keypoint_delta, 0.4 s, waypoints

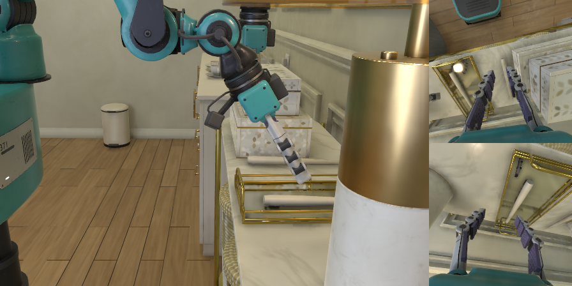R 142 248 635, 53 85 2, -4 -1 100, 70. L 85 190 907, -1 100 4, -1 -4 100, 29. Camera 1230, 0 32 95, 100 -1 0

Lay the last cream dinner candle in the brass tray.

R467475466499501500499501500 L592559509501500503501501503
